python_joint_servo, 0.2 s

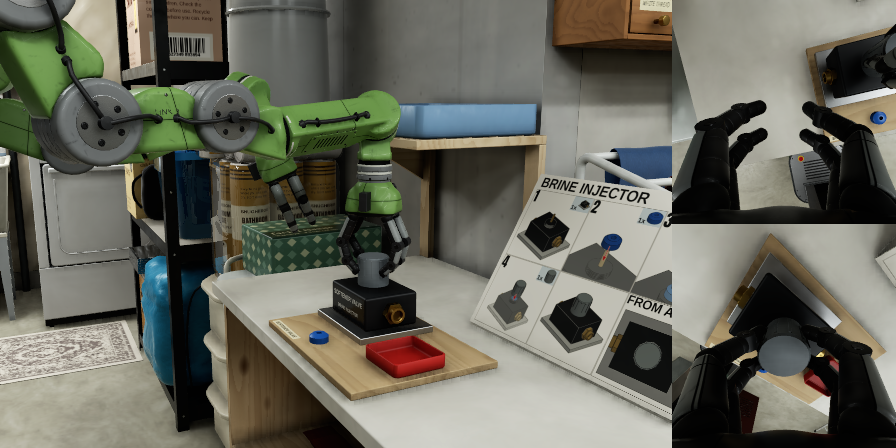R joints -18 25 54 16 141 117 -154, 604 -31 117, -1 0 -100, 68 -74 0, 35, tips 19 -25 146, 18 26 146, -18 25 146, -18 -25 145. L joints -6 -35 91 56 146 107 -132, 538 152 176, 39 -4 -92, -22 -97 -5, 39, tips 18 28 147, 18 -28 146, -18 -28 146, -18 28 146. Torso joints 744. Base. Camera 108 -1000 403, 39 90 -19, 91 -40 -1
right.servo_j([-0.307, 0.436, 0.940, 0.276, 2.457, 2.040, -2.688])
right.gripper.move(0.035)
right.move_thumb(0.019, -0.025, 0.146)
right.move_index(0.018, 0.026, 0.146)
right.move_middle(-0.018, 0.025, 0.146)
right.move_ring(-0.018, -0.025, 0.145)
left.servo_j([-0.100, -0.616, 1.596, 0.969, 2.544, 1.876, -2.300])
left.gripper.move(0.039)
left.move_thumb(0.018, 0.028, 0.147)
left.move_index(0.018, -0.028, 0.146)
left.move_middle(-0.018, -0.028, 0.146)
left.move_ring(-0.018, 0.028, 0.146)
torso.move(0.744)
base.move(0.000, 0.000, 0.000)

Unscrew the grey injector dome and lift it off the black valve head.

right.servo_j([-0.304, 0.438, 0.951, 0.259, 2.469, 2.031, -2.806])
right.gripper.move(0.020)
right.move_thumb(0.018, 0.000, 0.135)
right.move_index(0.018, -0.010, 0.129)
right.move_middle(-0.018, -0.009, 0.130)
right.move_ring(-0.018, 0.007, 0.131)
left.move_thumb(0.018, 0.028, 0.146)
left.move_ring(-0.018, 0.028, 0.147)
